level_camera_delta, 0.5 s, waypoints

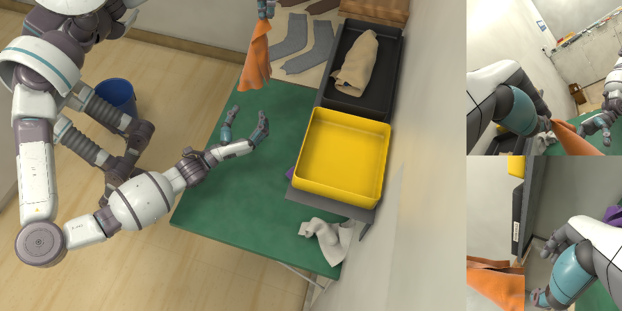R 35 917 778, 32 -31 90, 94 -1 -34, 60, tips 21 18 153, 30 98 155, 5 98 155. L 73 629 880, -4 92 -38, 12 38 92, 0, tips 18 -46 154, 26 -63 155, 6 -56 152. Base. Camera 1918, -1 83 56, 100 1 0

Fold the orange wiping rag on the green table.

R498496507504500499498t500501500i500499500m500499500 L500495500t507470488i503520492m501504498 B500500500
